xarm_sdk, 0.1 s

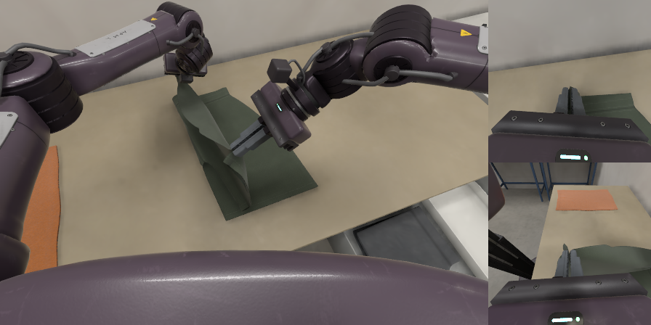R 364 8 463, -27 74 -62, 92 40 7, 4. L 728 200 333, 56 41 -72, 27 -91 -31, 6. Base. Head 0 60. Camera 124 -1 830, 49 0 -87, 0 -100 0
right.set_servo_cartesian([363.8, 8.1, 463.0, 173.6, -51.3, 118.4])
right.set_gripper_position(33)
left.set_servo_cartesian([728.3, 200.5, 333.3, -156.7, -38.3, 1.6])
left.set_gripper_position(47)
base.move(0.0, 0.0, 0.0)
head.move(0.0, 60.1)

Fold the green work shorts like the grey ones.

right.set_servo_cartesian([356.2, 30.1, 478.8, 173.8, -49.2, 118.8])
right.set_gripper_position(0)
left.set_servo_cartesian([725.0, 211.1, 342.3, -156.0, -38.3, 0.7])
left.set_gripper_position(49)
base.move(0.0, 0.2, 0.0)
head.move(-0.1, 60.2)
